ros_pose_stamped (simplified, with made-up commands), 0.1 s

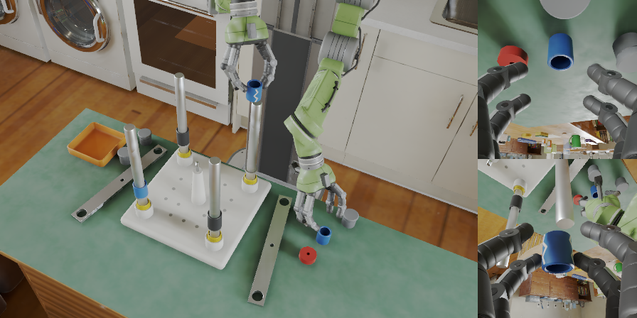R 456 84 388, 37 34 -86, -68 73 0, 45, tips 18 -30 146, 18 31 147, -18 23 147, -18 -24 147. L 507 328 87, 25 43 -87, -87 50 0, 57, tips 19 36 146, 18 -37 147, -18 -37 146, -18 37 146. Base. Camera 1264 419 1081, -62 -27 -74, -44 90 4
right_pose: {position: {x: 0.4556, y: 0.0840, z: 0.3876}, orientation: {x: -0.355, y: 0.898, z: 0.095, w: 0.242}}
right_gripper: {position: 0.0453}
right_thumb: {thumb_x: 0.0185, thumb_y: -0.0305, thumb_z: 0.1465}
right_index: {index_x: 0.0184, index_y: 0.0308, index_z: 0.1468}
right_middle: {middle_x: -0.0184, middle_y: 0.0234, middle_z: 0.1474}
right_ring: {ring_x: -0.0184, ring_y: -0.0236, ring_z: 0.1468}
left_pose: {position: {x: 0.5070, y: 0.3280, z: 0.0873}, orientation: {x: -0.483, y: 0.837, z: 0.128, w: 0.223}}
left_gripper: {position: 0.0574}
left_thumb: {thumb_x: 0.0188, thumb_y: 0.0365, thumb_z: 0.1464}
left_index: {index_x: 0.0184, index_y: -0.0369, index_z: 0.1468}
left_middle: {middle_x: -0.0184, middle_y: -0.0366, middle_z: 0.1463}
left_ring: {ring_x: -0.0184, ring_y: 0.0367, ring_z: 0.1461}
base: {forward: 0.0000, left: 0.0000, turn_left: 0.000}

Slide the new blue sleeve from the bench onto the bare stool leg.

right_pose: {position: {x: 0.4879, y: 0.0540, z: 0.3936}, orientation: {x: -0.306, y: 0.916, z: 0.081, w: 0.246}}
right_gripper: {position: 0.0457}
right_thumb: {thumb_x: 0.0185, thumb_y: -0.0304, thumb_z: 0.1465}
right_index: {index_x: 0.0184, index_y: 0.0303, index_z: 0.1466}
right_middle: {middle_x: -0.0184, middle_y: 0.0162, middle_z: 0.1458}
right_ring: {ring_x: -0.0184, ring_y: -0.0165, ring_z: 0.1450}
left_pose: {position: {x: 0.4921, y: 0.3071, z: 0.0788}, orientation: {x: -0.482, y: 0.837, z: 0.128, w: 0.223}}
left_gripper: {position: 0.0580}
left_thumb: {thumb_x: 0.0188, thumb_y: 0.0367, thumb_z: 0.1464}
left_index: {index_x: 0.0184, index_y: -0.0377, index_z: 0.1468}
left_ring: {ring_x: -0.0184, ring_y: 0.0370, ring_z: 0.1462}
base: {forward: -0.0001, left: 0.0000, turn_left: 0.000}
